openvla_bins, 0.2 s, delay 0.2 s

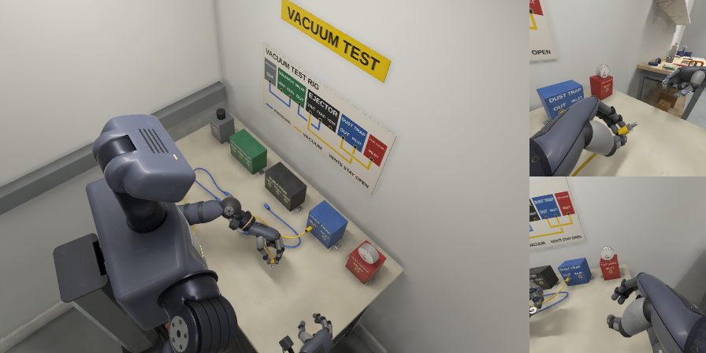R 133 427 1076, -15 -17 97, 94 -32 9, 26, tips 15 26 125, 24 67 125, 6 68 125, -10 40 66, -21 39 60. L 27 275 1214, 19 96 19, -98 18 7, 7, tips 15 -34 124, 23 -58 126, 5 -55 125, -10 -43 56, -22 -42 51. Base. Camera 1246, 1 -61 -79

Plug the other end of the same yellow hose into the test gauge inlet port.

128 128 128 128 128 128 69 128 128 128 128 128 128 128 128 128 128 128 128 128 128 128 128 128 128 128 128 128 0 128 128 128 128 128 128 128 128 128 128 128 128 128 128 128 135 128 117
